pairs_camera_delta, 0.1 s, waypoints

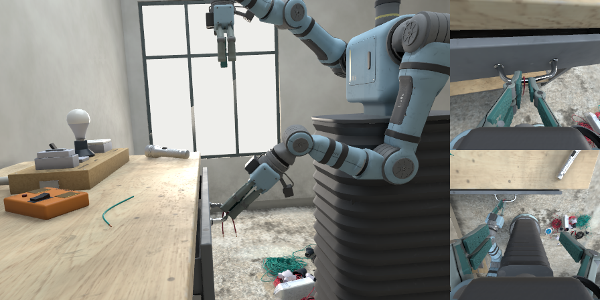R 1 -236 897, 5 99 14, -6 -13 99, 120. L 17 142 808, -65 71 27, 11 -26 96, 12. Camera 1070, -5 -99 -14

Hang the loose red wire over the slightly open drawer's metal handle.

R: position x=+0 y=+0 z=+0 | L: position x=-1 y=-1 z=+0 grip=+2
